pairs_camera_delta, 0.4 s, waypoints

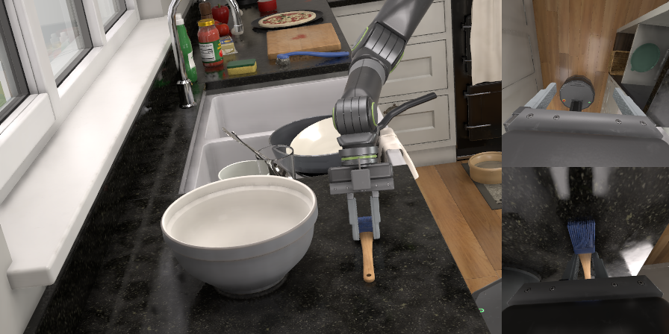R 205 117 1255, 9 100 -1, 98 -9 -16, 24. L 659 -128 1116, 15 91 39, -99 13 7, 110. Camera 641, -15 -91 -39

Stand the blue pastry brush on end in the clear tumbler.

R: position x=-3 y=-18 z=-6 rotation rx=+0.6 ry=-1.5 rz=+0.8 grip=-23 | L: position x=+0 y=+1 z=-1 rotation rx=+0.0 ry=+0.0 rz=+0.0
